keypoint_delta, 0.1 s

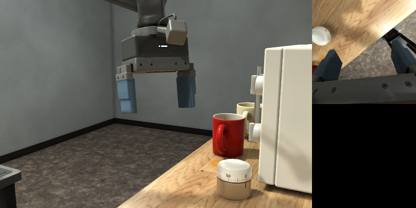R 4 98 533, 7 98 -16, -88 -1 -47, 94. Camera 282, 0 18 98, 100 1 0

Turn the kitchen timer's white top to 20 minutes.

R540518479487499511498508555
